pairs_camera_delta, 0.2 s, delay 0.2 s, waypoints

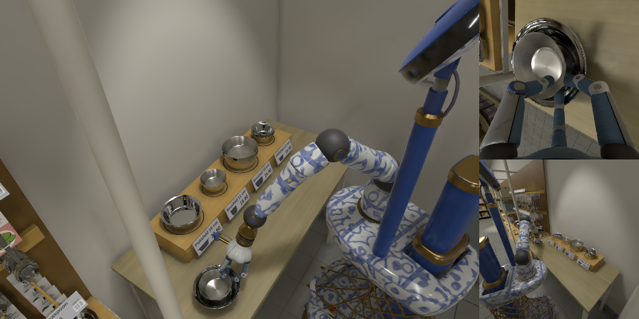R -39 397 1156, -35 86 36, 73 1 68, 19, tips 0 -18 147, 15 9 146, -15 9 146. Camera 1107, -5 -76 -65

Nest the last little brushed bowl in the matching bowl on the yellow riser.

position x=-6 y=+7 z=-1 rotation rx=-0.1 ry=-0.1 rz=+0.2 grip=+1 thumb thumb_x=+0 thumb_y=+0 thumb_z=+0 index index_x=+1 index_y=+1 index_z=+1 middle middle_x=-1 middle_y=+1 middle_z=+0
